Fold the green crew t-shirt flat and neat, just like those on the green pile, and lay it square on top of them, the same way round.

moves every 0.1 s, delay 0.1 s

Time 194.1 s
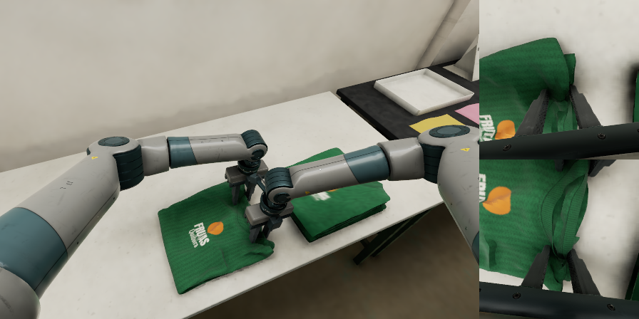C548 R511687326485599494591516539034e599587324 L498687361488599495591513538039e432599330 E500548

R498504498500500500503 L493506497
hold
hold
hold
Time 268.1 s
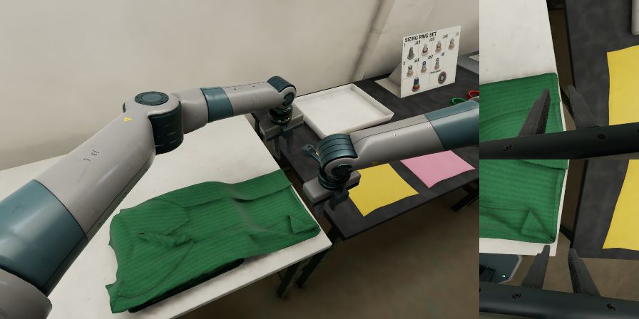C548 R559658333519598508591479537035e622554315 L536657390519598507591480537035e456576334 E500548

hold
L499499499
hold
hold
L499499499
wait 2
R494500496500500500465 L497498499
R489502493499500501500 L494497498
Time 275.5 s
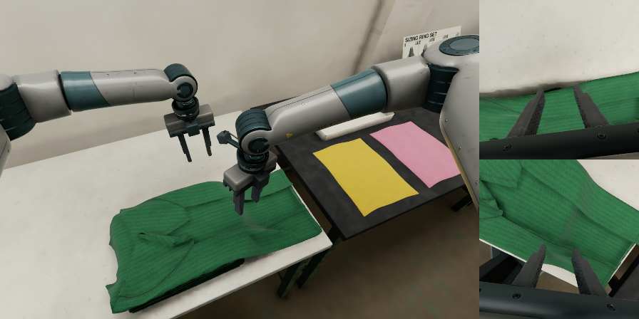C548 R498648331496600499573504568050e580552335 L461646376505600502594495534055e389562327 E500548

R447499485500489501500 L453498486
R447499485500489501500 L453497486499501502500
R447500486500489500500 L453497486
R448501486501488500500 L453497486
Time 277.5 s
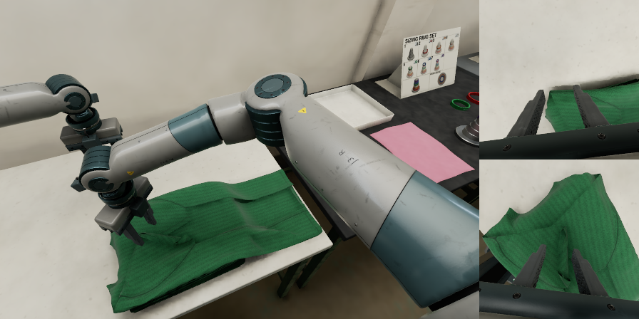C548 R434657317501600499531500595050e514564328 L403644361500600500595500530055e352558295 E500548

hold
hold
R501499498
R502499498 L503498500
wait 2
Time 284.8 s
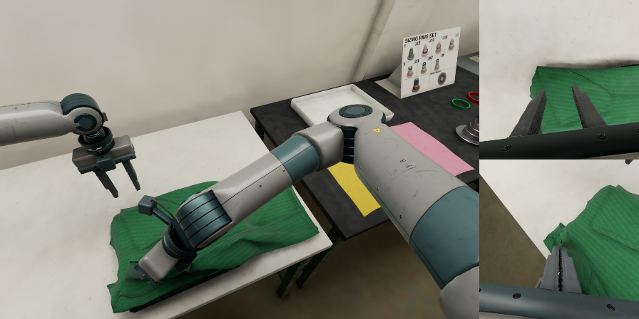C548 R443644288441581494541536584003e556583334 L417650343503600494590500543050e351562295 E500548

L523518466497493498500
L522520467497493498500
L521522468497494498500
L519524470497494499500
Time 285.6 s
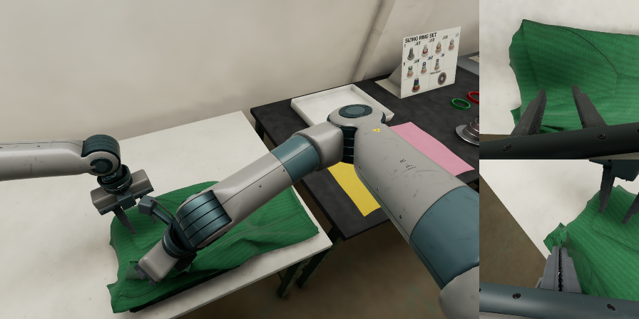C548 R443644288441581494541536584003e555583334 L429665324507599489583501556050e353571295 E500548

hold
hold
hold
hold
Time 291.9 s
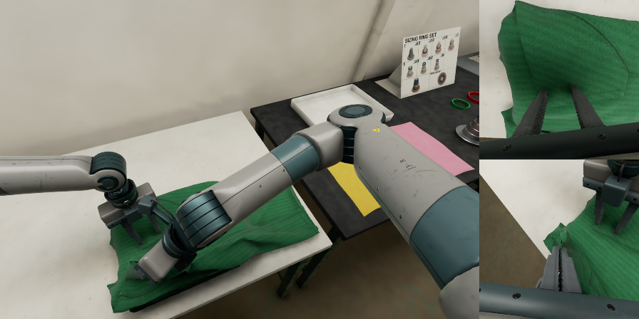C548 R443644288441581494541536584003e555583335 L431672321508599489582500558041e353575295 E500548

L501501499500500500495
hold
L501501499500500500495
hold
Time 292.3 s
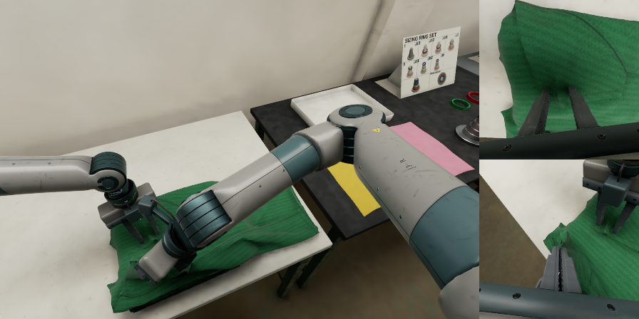C548 R443644288441581494541536584003e555583335 L431672321508599489582500558032e353575295 E500548

L500502499500500500495
hold
L500501499500500500495
hold
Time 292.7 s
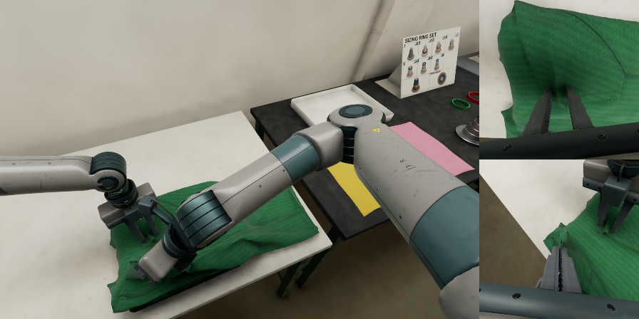C548 R443644288441581494541536584003e555583335 L431672321508599489582499557024e353575295 E500548

L501502499500500500495
hold
L500501498500500500495
hold
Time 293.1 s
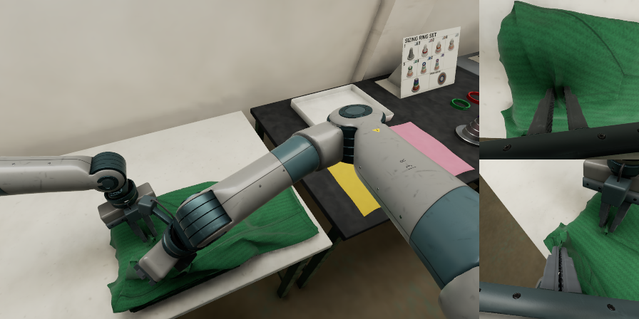C548 R443644288441581494541536584003e555583335 L431672321509599489582499558015e353575295 E500548

L500501498500500500495
hold
L501502499500500501497
hold
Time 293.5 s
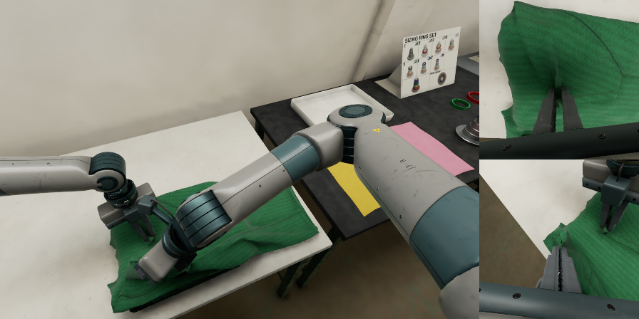C548 R443644288441581494541536584003e555583335 L431672321509599489582499558007e353575295 E500548

L500502499499500501497
L500501499
L500501499500500500500
hold
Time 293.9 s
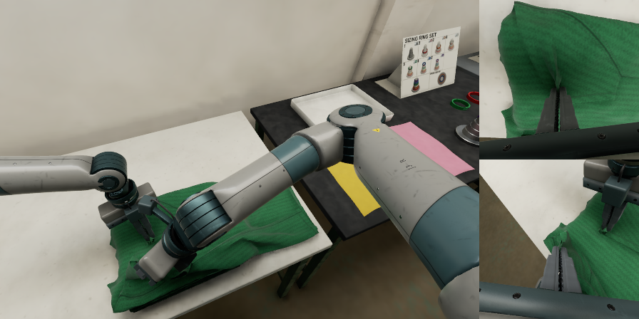C548 R443644288441581494541536584003e555583335 L431672321508599488582500557004e353575296 E500548

L500502498
L500502498500500500505
hold
L500501499
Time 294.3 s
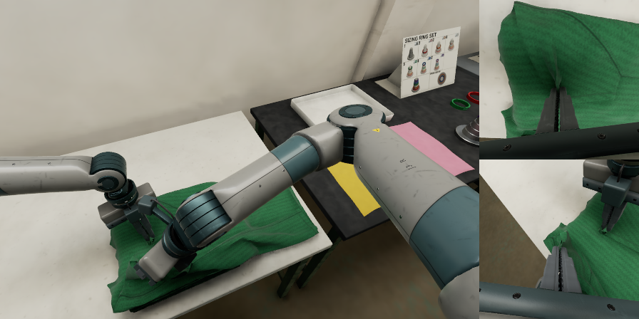C548 R443644288441581494541536584003e555583335 L431672321508599489582500557004e353575295 E500548

hold
hold
L501502499
hold
hold
L500501499
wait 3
L500502498
hold
hold
L501498499
L501495498499500500500
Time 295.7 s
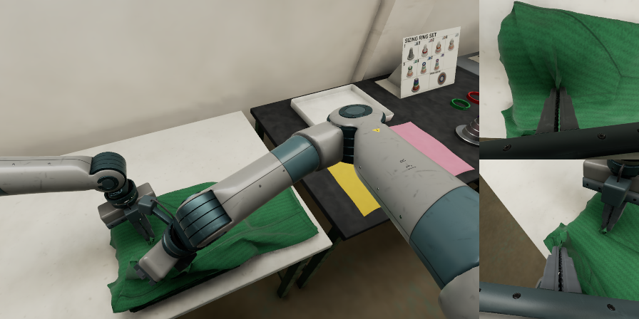C548 R443644288441581494541536584003e555583335 L431671321508599489582500557004e353575295 E500548

L502492497499499500500
L502489496498498499500
L504489494498498499500
L504492493498497498500
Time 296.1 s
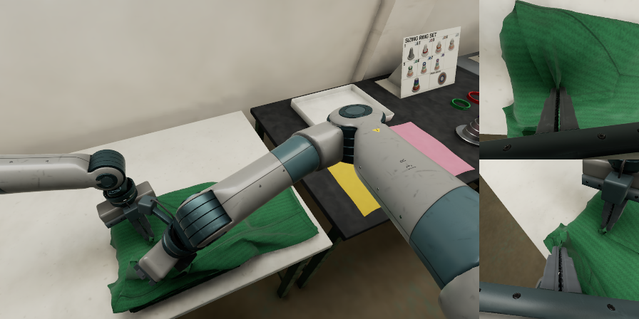C548 R443644288441581494541536584003e555583334 L431669320509599487581500559004e353574295 E500548

L506495491497497498500
L507496489497496498500
L508497487497496498500
L509497485497496498500
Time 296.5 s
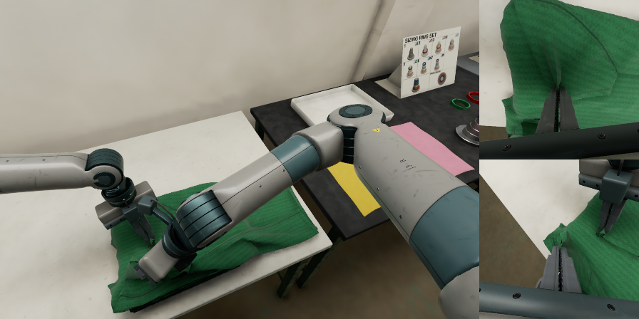C548 R443644288441581494541536584003e555583334 L433668317512598485579500562004e352574294 E500548

L510498482497497498500
L511498481497497498500
L510499483498497498500
L508499487498498499500
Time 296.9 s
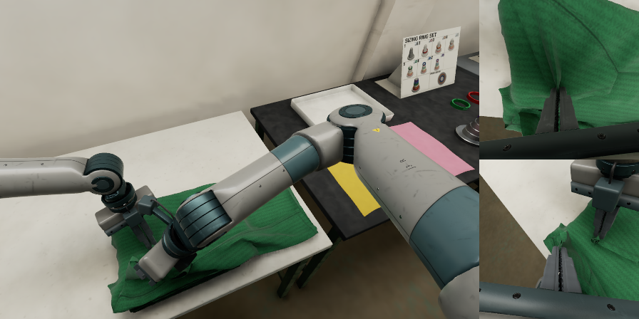C548 R443644288441581494541536584003e555583335 L436667312515597482576500565004e352575293 E500548

L505499491
hold
hold
hold
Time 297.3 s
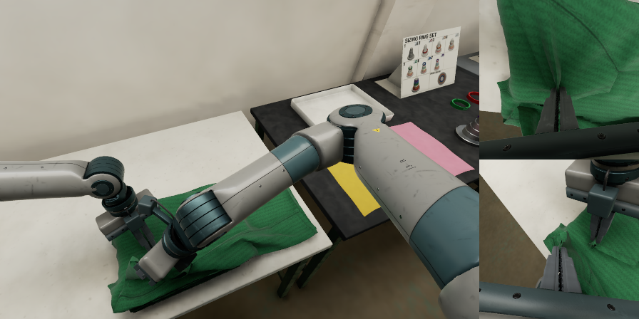C548 R443644288441581494541536584003e555583334 L437667310515597481576500565004e352576293 E500548

hold
L502499497500498500500
L504499495500497499500
L506499493500496499500
L508499491500495499500
L508500491499494499500
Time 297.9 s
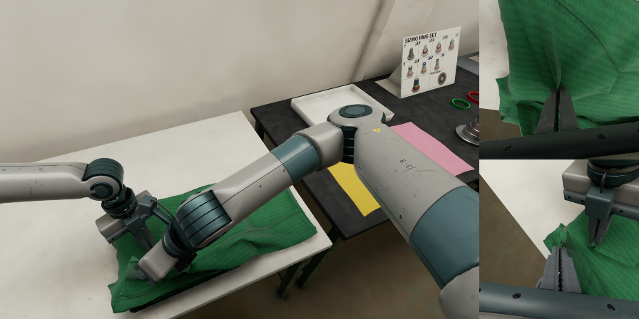C548 R443644288441581494541536584003e555583335 L438667308517597482573500568004e351576292 E500548

L507501493499494499500
L505503495500496500500
L503505496502497501500
L502506497502499502500
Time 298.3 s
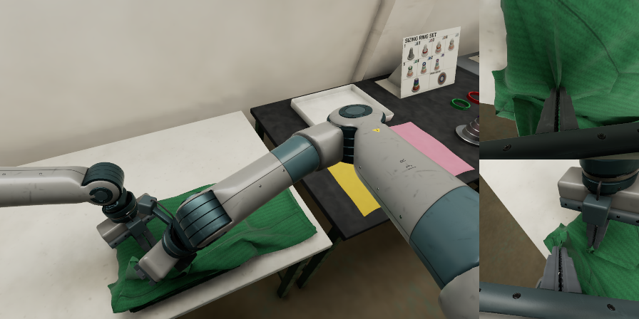C548 R443644288441581494541536584003e555583335 L440668307518597483570500572004e351577292 E500548

L501506498502499502500
hold
L500502499501500501500
hold
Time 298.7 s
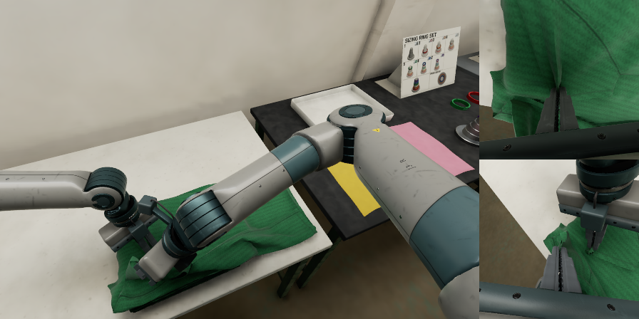C548 R443644288441581494541536584003e555583334 L440670306517597484569500572004e352578292 E500548

hold
hold
L501499499500500500540
L501499499500500500540
L501499499500500500536
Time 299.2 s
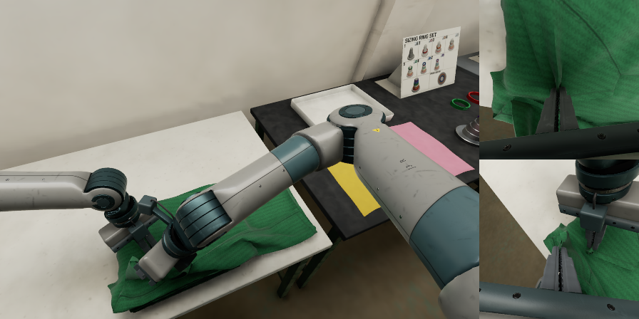C548 R443644288441581494541536584003e555583335 L440670306517597485569500572031e352579292 E500548

hold
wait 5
L501495499
L501490500
L499484502500501501500
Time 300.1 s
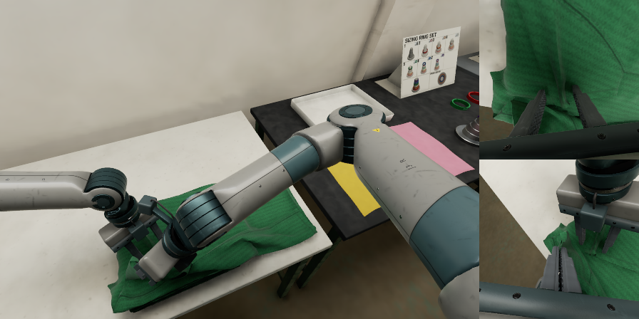C548 R443644288441581494541536584003e555583335 L440670306517597485569500572051e352578292 E500548

L498479505500502501500
L494475511501504502500
L490473516502506502500e499479504
L486472524503508502500e498478503
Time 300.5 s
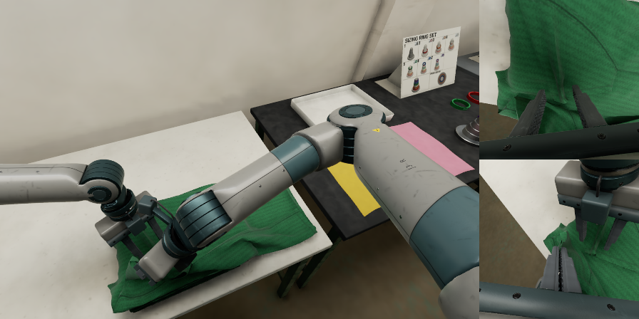C548 R443644288441581494541536584003e555583335 L439663309515598485571500570051e351574293 E500548

L482473529503508503500
L479475534503508503500
L477477536503508503500
L476480537503508503500
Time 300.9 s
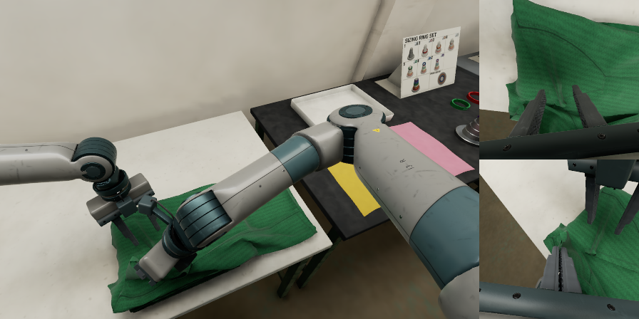C548 R443644288441581494541536584003e555583335 L433655319511598487577500564051e350567293 E500548

L475483536503509503500
L475486535504509503500
L475487535505509503500
L475488534505509503500
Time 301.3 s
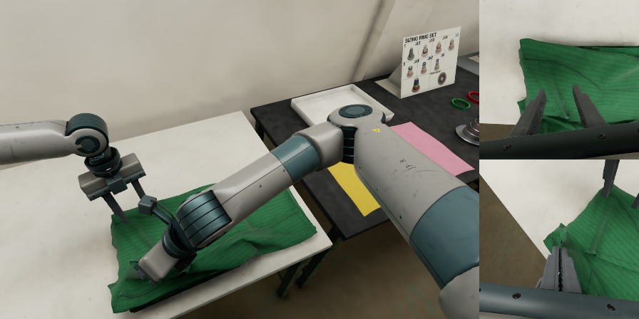C548 R443644288441581494541536584003e555583334 L424650331507599489583500556051e350564293 E500548

L474489534505509503500
L473490534505509503500e500492501
L473492534505509503500e501493502
L474493532505509503500e501494502
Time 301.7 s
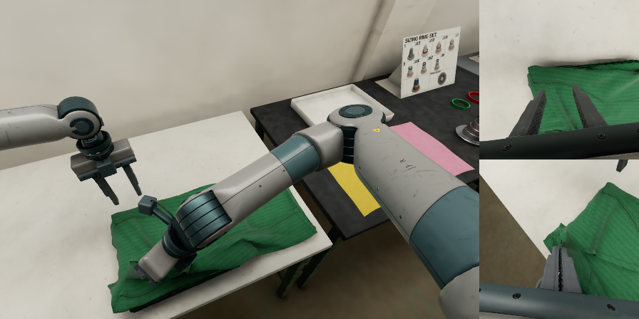C548 R443644288441581494541536584003e555583334 L416646342504600494588500547051e350561293 E500548

L476495528505508503500e502495503
L481496523504506503500
L485497517503504502500
L491498511503503501500
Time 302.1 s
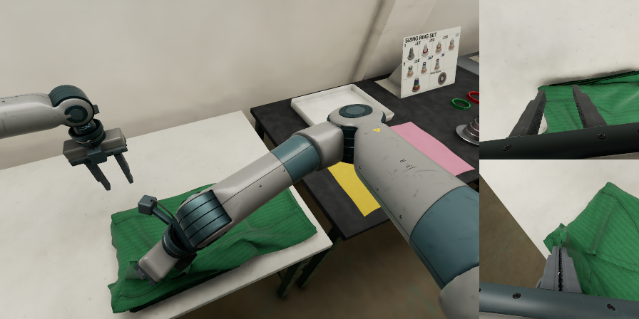C548 R443643288441581494541536584003e556583334 L408645351501600498592500539051e350559293 E500548

hold
hold
hold
hold
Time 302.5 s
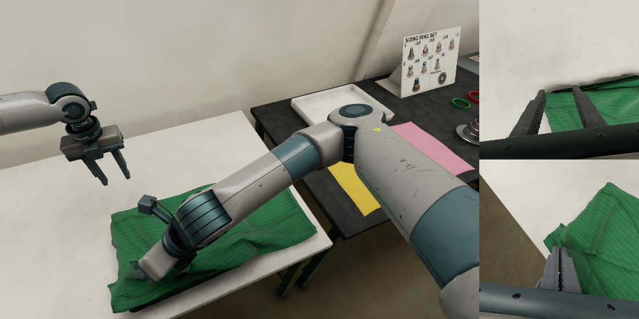C548 R443643288441581494541536584003e556583335 L406645354500600500593500537051e349559292 E500548

R499500502500500499500
R498501506501499497500
R496502512502498494500
R494504518503497491500
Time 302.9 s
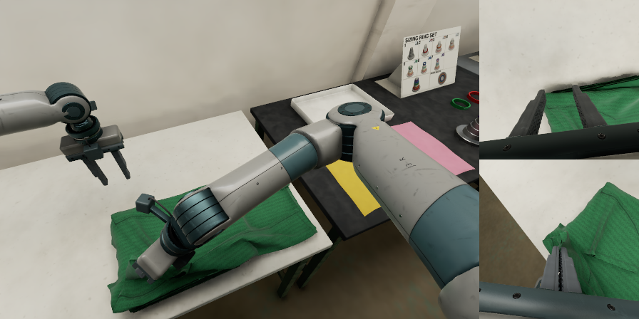C548 R442644290444582494541534584003e554580335 L406645354500600500593500537051e349559292 E500548

R492506522504496488500
R491508525505496487500
R492509527505496486500
R492510527505496486500
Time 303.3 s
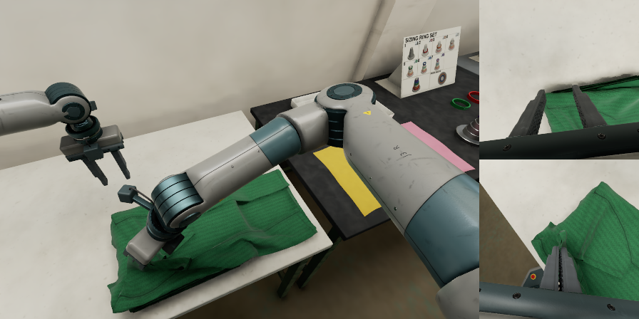C548 R440647298456590496542524588003e545570336 L406645354500600500593500537051e349559292 E500548

R493512527503496486500
R493513526502497487500
R493515525500497487500
R494517525500498487500
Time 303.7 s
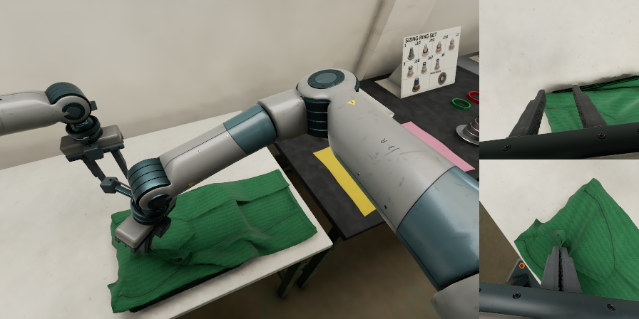C548 R437651307471596496541516590003e535565335 L406645354500600500593500537051e349559292 E500548

R494518524500498487500
R494519523500498488500
R494520523499498488500
R495520522497499489500
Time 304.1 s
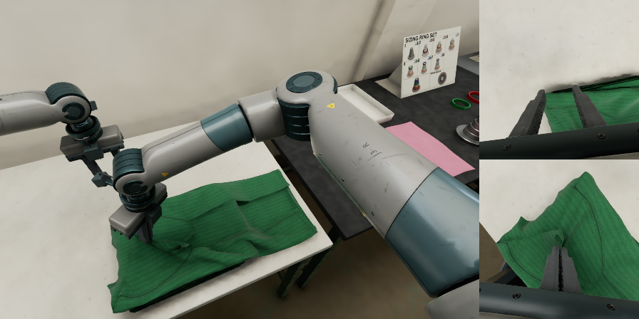C548 R435658315485599494541511591003e525566332 L406645353500600500593500537051e350559292 E500548

R496518519496499490500
R497516516496499491500
R498513513497499493500
R499510509498500495500
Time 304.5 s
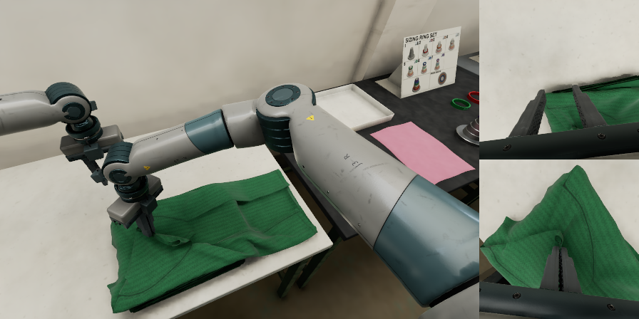C548 R434663321496599489541512591003e518571329 L406645353500600500593500537051e350559292 E500548

R500506505
hold
hold
R501499499500500500500
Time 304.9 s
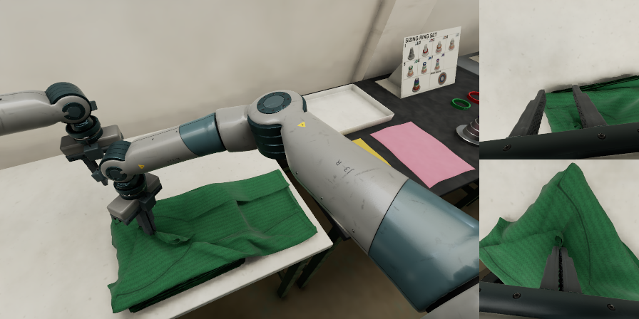C548 R433665322498599488541512590003e516572328 L406645353500600500593500537051e350559292 E500548

R501499499
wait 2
R498499500
R495499501501501499500
R492500501502502499500
R491500500502503499500
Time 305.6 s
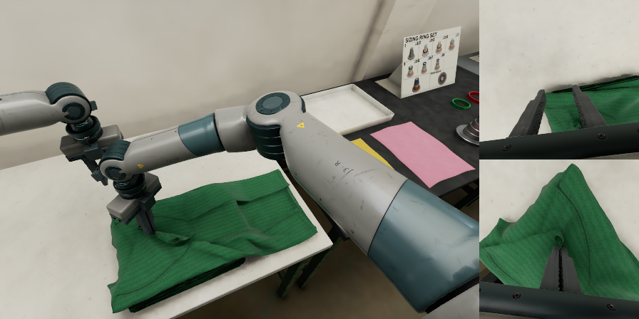C548 R432665323499599488542511590003e514572327 L406645353500600500593500537051e350559292 E500548

R493501500502503499500
R495501500503502499500
R498503500504501499500
R500504500505499499500
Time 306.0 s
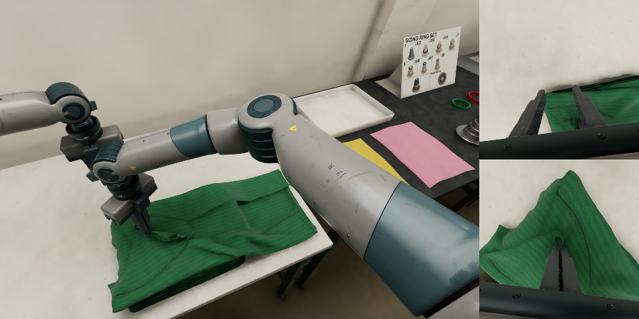C548 R430666323500600491544509589003e511572326 L406645353500600500593500537051e350559292 E500548

R501504499505498499500
R502504499505497499500
hold
hold
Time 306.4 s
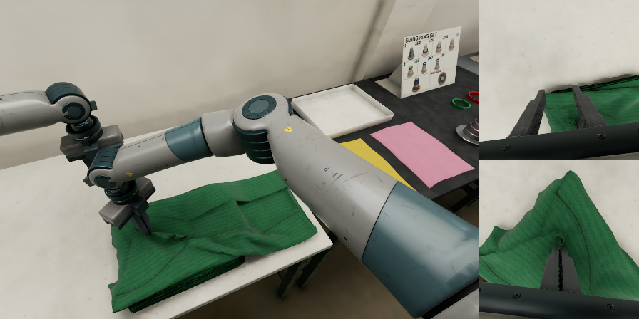C548 R430668323501600496542503590003e509572325 L406645353500600500593500537051e350559292 E500548

hold
hold
R501499498500500500533
hold
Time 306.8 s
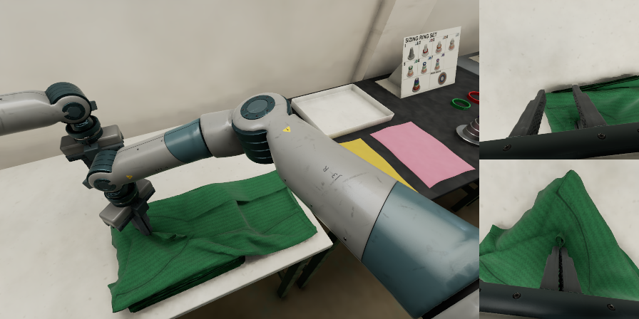C548 R430668323501600497542503591008e509572325 L406645353500600500593500537051e350559292 E500548

hold
R501499499
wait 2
R502499501 L501498500
R502499503 L502498501
R504499508501500500500 L502498503
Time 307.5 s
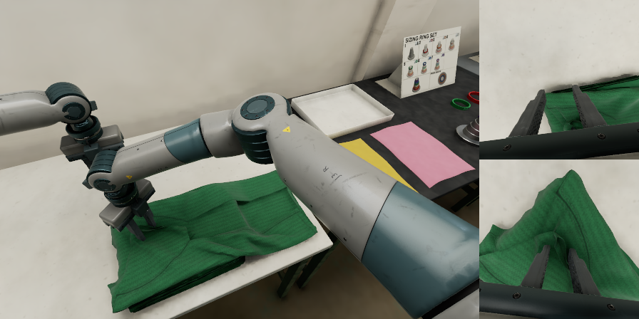C548 R430668323501600497542503591036e509572325 L406645354500600500593500537051e350559293 E500548

R506499512501499501500 L502499505
R507499517502499501500 L501499507
R508499521502498501500 L501499509
R508499523 L501499511
